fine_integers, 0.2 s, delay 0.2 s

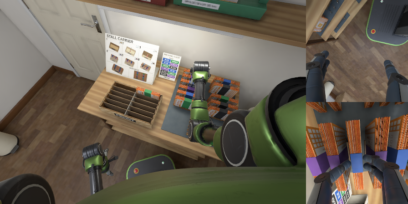R 570 -439 119, 0 0 -100, -82 57 0, 28, tips 0 -23 145, 12 22 146, -12 22 147. L 223 236 -14, 17 2 -98, -98 -10 -17, 126, tips 0 75 145, 12 -74 147, -12 -74 147. Base. Head -15 62. Camera 94 -17 904, 45 -12 -88, -26 -97 0
57040,-43912,11930,14574,-27779,-21,2840,0,-2326,14549,1152,2231,14628,-1151,2219,14662,22346,23571,-1376,-22299,20165,-1732,12610,0,7518,14543,1152,-7407,14654,-1151,-7408,14654,0,0,0,-2631,10852

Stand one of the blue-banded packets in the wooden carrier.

57039,-43930,11840,14572,-27789,1,601,0,-880,14161,1152,1236,14357,-1152,1109,14410,22358,23568,-1373,-22310,20173,-1739,12610,0,7519,14542,1152,-7410,14652,-1151,-7410,14652,-1,0,2,-2629,10851
